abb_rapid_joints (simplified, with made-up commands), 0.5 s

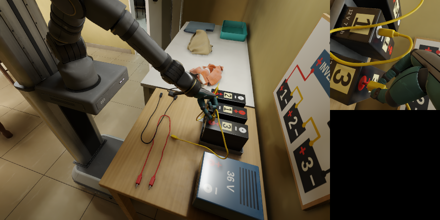R joints 29 41 35 107 24 -19 -106, 619 -1 131, 53 -48 -70, 65 76 -3, 3, tips 14 28 105, 13 48 105, 6 38 53. Torso joints 582. Base. Camera 571 -425 545, -21 67 -71, 95 32 2
MoveAbsJ [29.1,41.0,35.0,106.6,24.5,-19.0,-105.6], v10, fine, tool0;
g_MoveTo 2.6;
Set_thumb [13.8,28.0,104.6];
Set_index [13.3,48.4,105.3];
Set_middle [5.8,38.1,52.7];
Set_torso [581.6];
Set_base [0.0,0.0,0.0];

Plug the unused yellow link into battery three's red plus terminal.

MoveAbsJ [29.4,41.5,35.4,106.7,24.1,-19.4,-105.8], v10, fine, tool0;
g_MoveTo 0.1;
Set_thumb [14.5,47.1,97.5];
Set_index [16.3,29.3,97.3];
Set_middle [5.8,37.9,52.9];
Set_base [-0.2,0.1,0.0];
